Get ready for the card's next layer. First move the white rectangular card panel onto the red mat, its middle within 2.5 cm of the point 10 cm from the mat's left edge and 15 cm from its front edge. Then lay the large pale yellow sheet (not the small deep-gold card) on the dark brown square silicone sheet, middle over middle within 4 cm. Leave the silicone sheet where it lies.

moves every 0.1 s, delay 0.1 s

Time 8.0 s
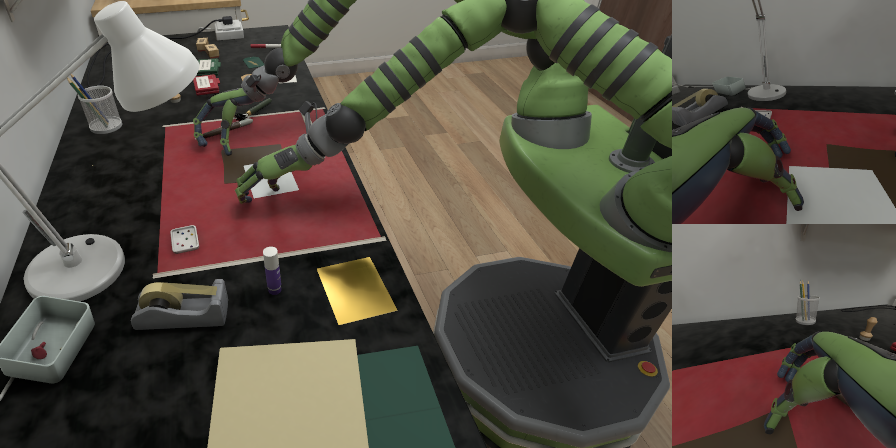C540 R425659515472585456407487535056t515505646i523576644m506576644e536554541 L461659464461586533579513560057t514496645i523424644m506424644e582564476

L527502445
L526502446
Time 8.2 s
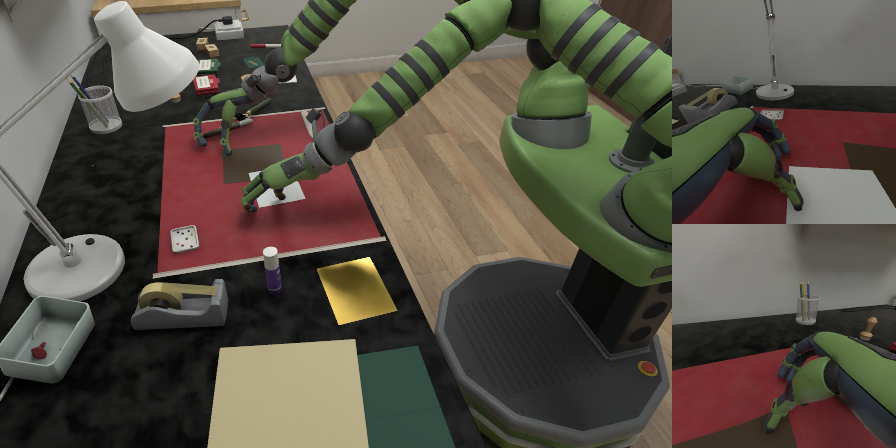C540 R425659515472585456407487535056t515505646i523576644m506576644e536554541 L465659456461586533579513560057t514496645i523424644m506424644e583564477

L525502449
L523502453t497500499
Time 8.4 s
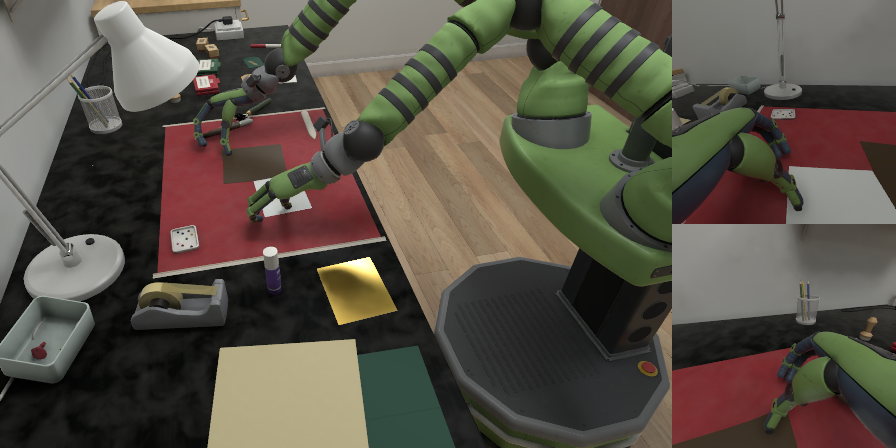C540 R425659515472585456407487535056t515505646i523576644m506576644e536554541 L469659448461586533579513560057t514496645i523424644m506424644e583565477

L520502459
L517502465
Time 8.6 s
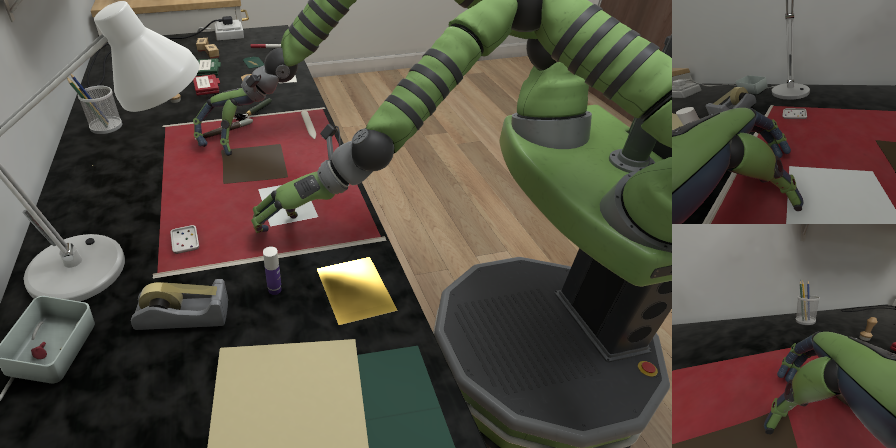C540 R425659515472585456407487535056t515505646i523576644m506576644e536554541 L472659441461586533579513560056t514495646i523424644m506424644e583565477

L514502472
L512502477t497502499
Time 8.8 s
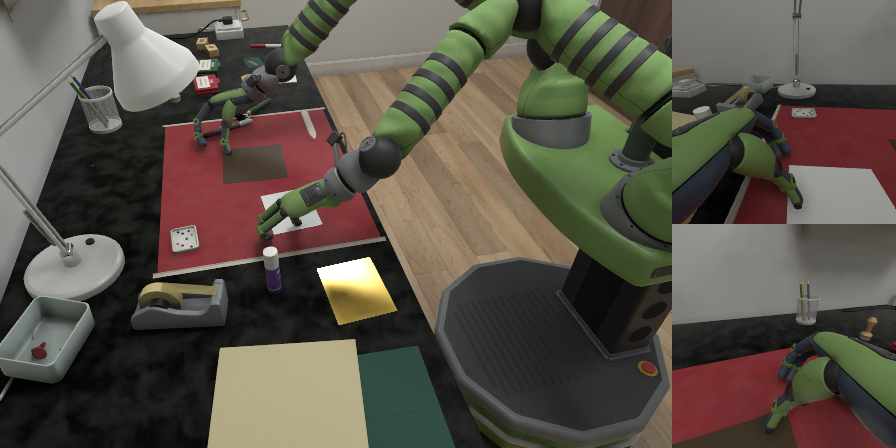C540 R425659515472585456407487535056t515505646i523576644m506576644e536554541 L474659436461586533579513560055t514494646i523424644m506424644e583565477

L508502485t497503499
hold
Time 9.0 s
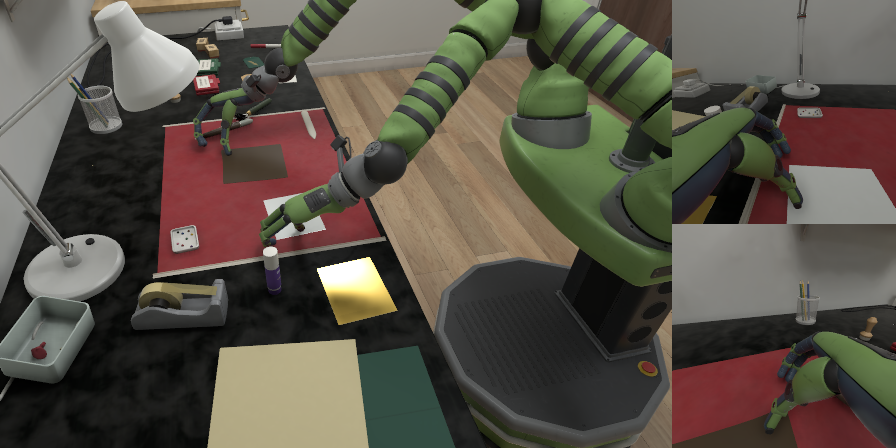C540 R425659515472585456407487535056t515505646i523576644m506576644e536554541 L476659433461586532579513560055t515493646i523424644m506424644e582566477

L503502495
Rt496502500
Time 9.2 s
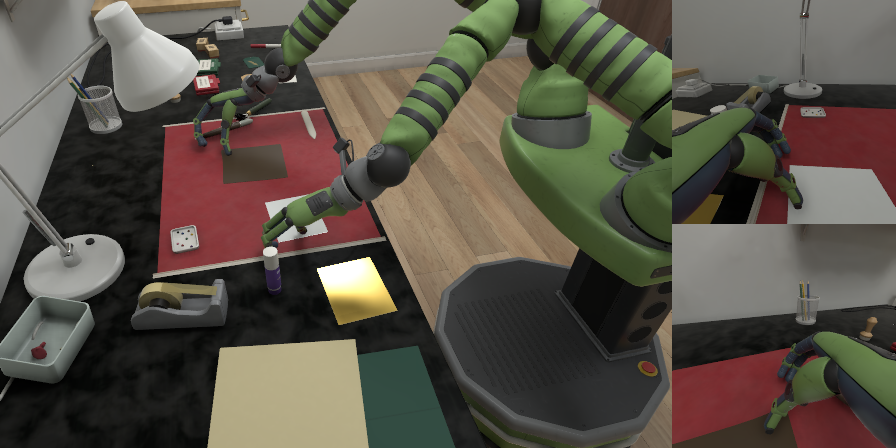C540 R425659515472585456407487535056t515505646i523576644m506576644e536554541 L476659432461586533579513560055t514494646i523424644m506424644e582566477

Lt498503499
hold
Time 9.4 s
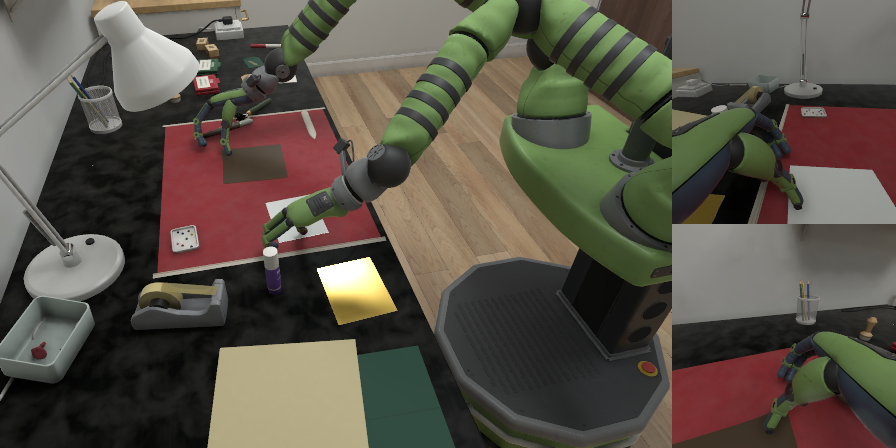C540 R425659515472585456407487535056t515505646i523576644m506576644e536554541 L476659431461586532579513560056t515495646i523424644m506424644e582566477

R502506498 L502501498
R502500498 L502494499e501493497
R502492498 L501485499
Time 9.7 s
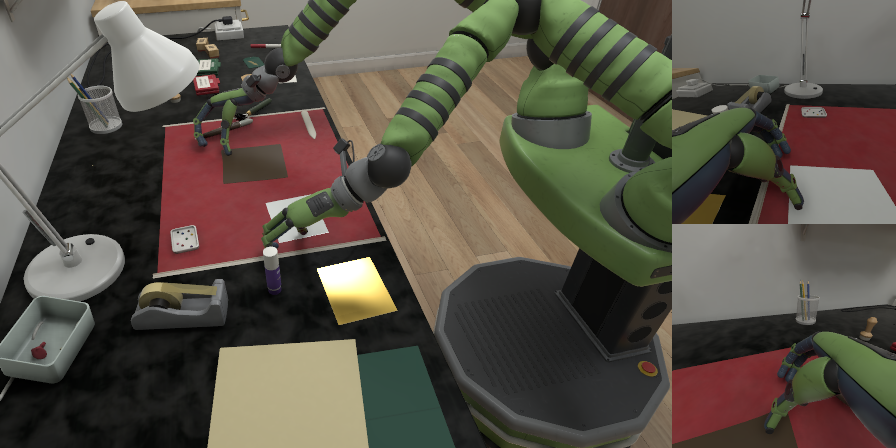C540 R425659515472585456407487535056t515505646i523576644m506576644e536553541 L477659431461586532579513560056t515495646i523424644m506424644e582565476

R502479499t496501500 L501471499
R503466501 L501459499t501500500
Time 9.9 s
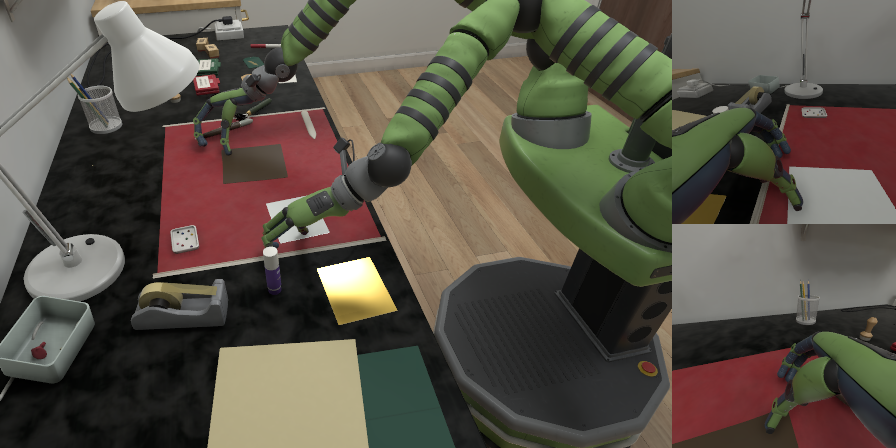C540 R425659514472586457407488535055t513506646i523576644m506576644e536552541 L476658431461587532579513560057t513496645i523424644m506424644e583562475

R506452507t501499500 L502446496
R511447514t503499500 L502438492t502499500
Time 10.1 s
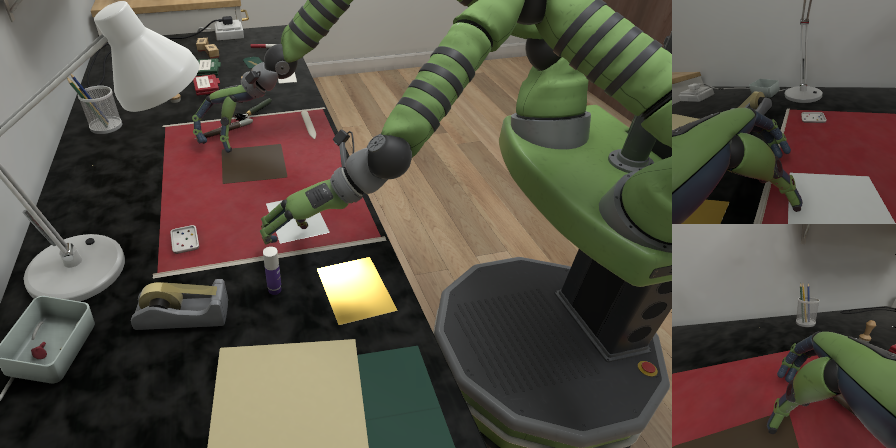C540 R425653514471586457407487535055t511506646i523576644m506576644e539548541 L476651431461586532579513560057t513496645i523424644m506424644e585555473

R516450524500497499500t504499500 L502435481
R521455533499495497500 L503438468500501499500e513440447
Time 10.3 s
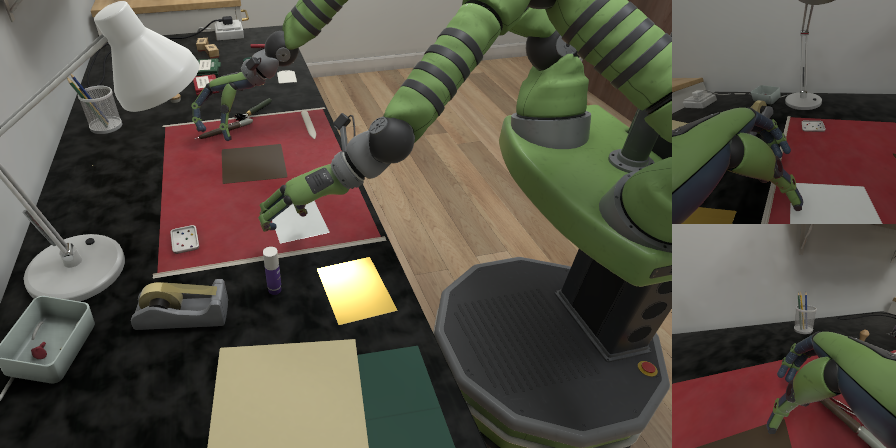C540 R427645517471586457407486535056t513506646i523576644m506576644e543543545 L477642430461586532579513560056t514495646i523424644m506424644e588546468

R525462541499493496500 L504449451501504498500
R528466546499493496500 L504462438501507496500
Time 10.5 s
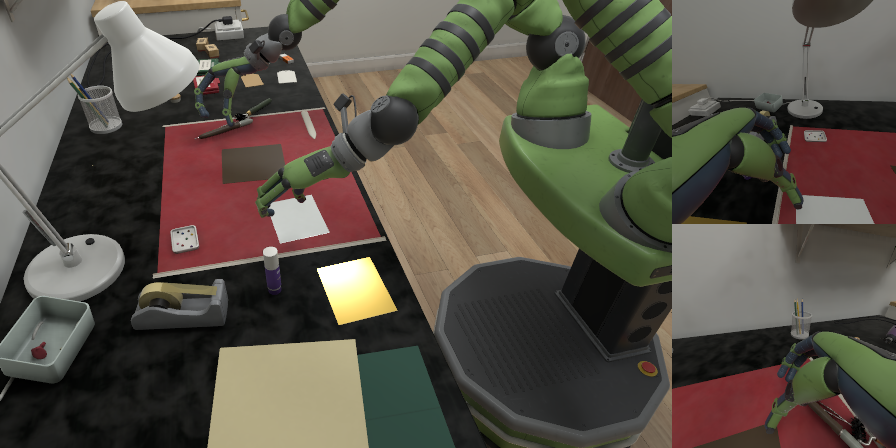C540 R430639522474586456406488533056t515505646i523576644m506576644e548541555 L477632425462587532579513560055t515494646i523424644m506424644e590537460

R530468548499493496500 L504476429501509495500
R530469549499493496500 L504487425501509495500
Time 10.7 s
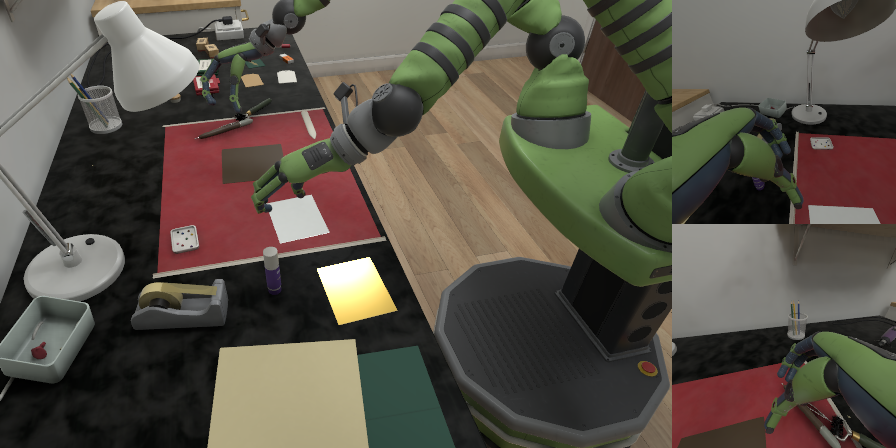C540 R434634529477586455405491529056t515505646i523576644m506576644e554540566 L478626416465587534582511557055t515494646i523424644m506424644e589531448

R531470549499493496500 L505493423501508496500
R531470549499493496500 L506497422502508496500
